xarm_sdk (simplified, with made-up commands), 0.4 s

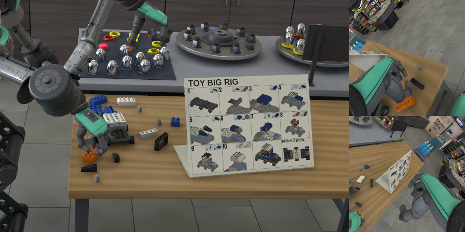R 500 -131 417, 0 0 -100, 96 29 0, 36, tips 15 12 112, 15 82 114, 6 43 74, -10 40 66, -21 39 59. L 355 -98 58, 0 0 -100, -85 52 0, 5, tips 17 -32 106, 18 -60 107, 7 -44 74, -10 -40 66, -21 -39 59. Base. Camera 344 -1588 969, 14 88 -46, 99 -12 8
right.set_servo_cartesian([499.8, -130.6, 416.5, 179.9, -0.2, 106.9])
right.set_gripper_position(320)
right.move_thumb(15.5, 11.5, 112.2)
right.move_index(15.2, 81.9, 113.5)
right.move_middle(6.0, 43.5, 74.3)
right.move_ring(-9.7, 40.2, 65.9)
right.move_little(-21.2, 39.0, 59.3)
left.set_servo_cartesian([355.2, -97.5, 57.6, -180.0, -0.1, -121.3])
left.set_gripper_position(44)
left.move_thumb(17.4, -32.0, 105.8)
left.move_index(18.3, -60.3, 107.2)
left.move_middle(6.5, -43.5, 73.6)
left.move_ring(-9.6, -39.9, 65.6)
left.move_little(-20.9, -38.6, 59.3)
base.move(0.0, 0.0, 0.0)

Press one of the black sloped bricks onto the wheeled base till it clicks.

right.set_servo_cartesian([499.9, -130.6, 416.4, 179.9, -0.2, 106.9])
right.set_gripper_position(325)
right.move_thumb(15.4, 11.5, 112.2)
right.move_index(15.3, 82.5, 113.2)
right.move_middle(6.1, 43.5, 74.4)
right.move_ring(-9.8, 40.6, 65.7)
right.move_little(-20.8, 38.6, 58.8)
left.set_servo_cartesian([360.4, -96.0, 35.7, -180.0, -0.2, -121.2])
left.set_gripper_position(48)
left.move_thumb(17.3, -31.3, 106.5)
left.move_index(18.2, -61.6, 107.6)
left.move_middle(6.5, -43.3, 74.4)
left.move_ring(-9.7, -39.9, 65.4)
left.move_little(-20.7, -38.6, 59.3)
base.move(0.1, 0.1, 0.0)
